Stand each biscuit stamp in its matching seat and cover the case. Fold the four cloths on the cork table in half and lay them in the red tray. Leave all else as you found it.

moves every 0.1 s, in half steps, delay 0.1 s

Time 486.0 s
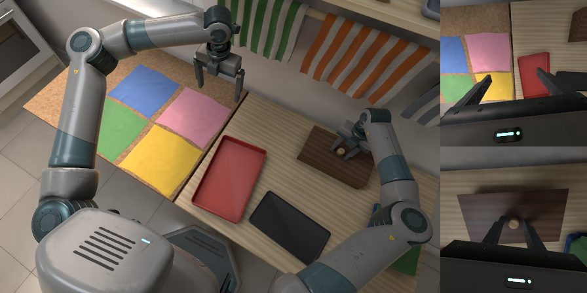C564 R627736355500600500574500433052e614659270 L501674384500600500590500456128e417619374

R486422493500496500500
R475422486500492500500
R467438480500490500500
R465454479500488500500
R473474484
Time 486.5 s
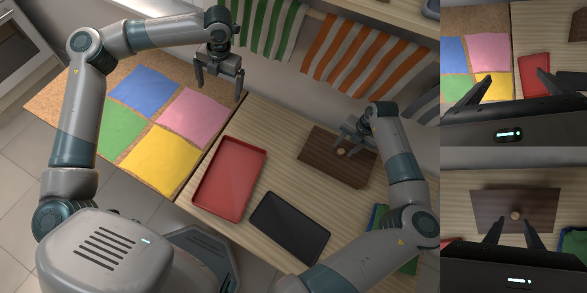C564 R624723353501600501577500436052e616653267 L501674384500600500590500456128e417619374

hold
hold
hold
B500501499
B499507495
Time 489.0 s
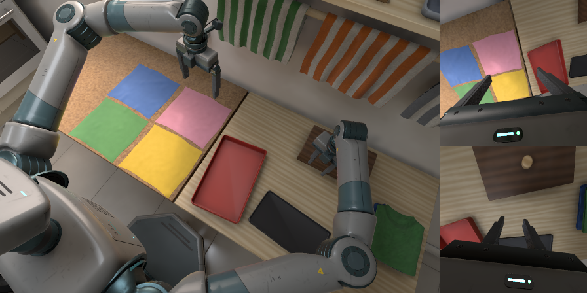C564 R594720333500600500563500422052e571651250 L485674392500600500578500438128e401619400

R480498499500500500497 L492504497500500500460
R458498499500498500497 L488512495500500500460
R426500501500496500500 L480524493500498500460
R404502501500494500500 L477532490500498500460
R388504502500494500500 L473538488500498500462
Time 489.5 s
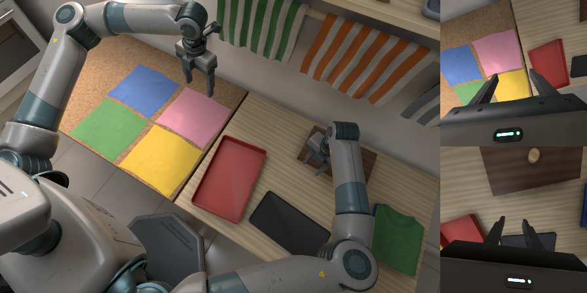C564 R587721333500600500564500423049e572652249 L484676391500600500578500438073e400620401

R382506500500494500500 L471540488500498500500
R380506499500494500500 L471542488
R380506499500494502500 L471542488500498500500
R380504501500494502500 L471542488
R380504501500494502500 L471540488500496498500
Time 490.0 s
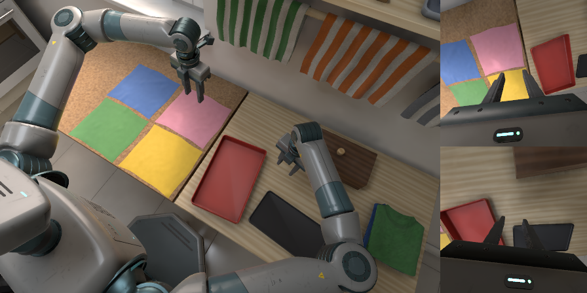C564 R562722333501600501568500426049e572653248 L478685388500600500579500439050e395625403

R380504501500492502500 L471540488
R380506499 L471540488
R382506500498494502500e489504545 L471540488498498500500e481520507
R382506500498494502500 L473540488
R382504502500492502500 L473542488500498500500
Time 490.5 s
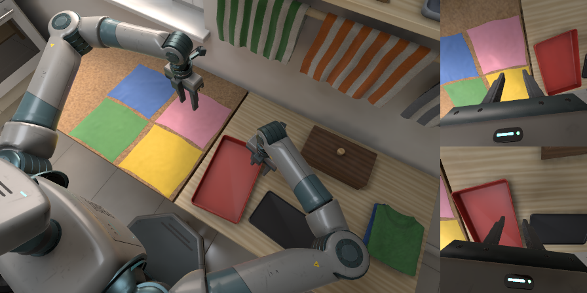C564 R537724333501600500571500429049e570655254 L472694386500600500580500441050e390630405

R380504501500492502500 L473542488500498500500
R382504500 L471540488500496500500
R382506500500494500500 L473540488
R382506500500494500500 L471540486
R382506500500492500500 L473542486500498500500
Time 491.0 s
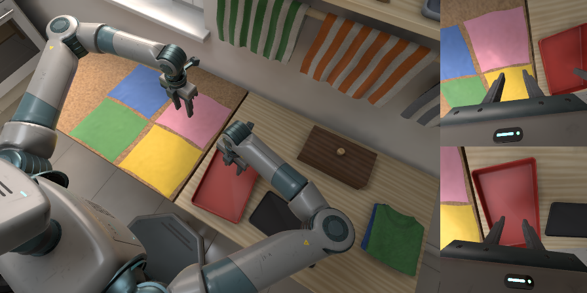C564 R512725334501600500574500433049e566656266 L467704384500600500582500442050e385634407

R382504500 L473540488
R382506500500494502500 L473540488500498500500
R380506499500494502500e450508583 L473540486500498500500
R382506500500492502500 L473542486
R382504500 L473540486500498500500
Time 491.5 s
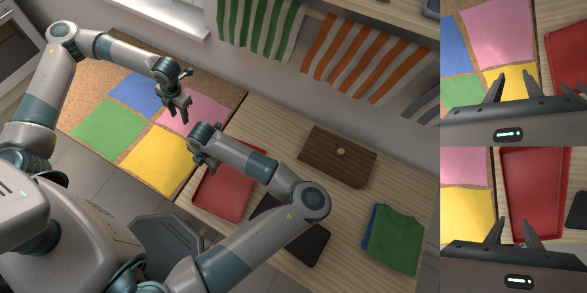C564 R487727334500600500577500436049e557659283 L461713381500600500582500443050e381640408

R382504500500494502500 L473542486500498500500
R382506500500494502500 L473540486500496500500e486516501
R382506500500492500500 L473540488e484516501
R384506500500492500500 L473540488e484520501
R384504500 L475542486500498500500
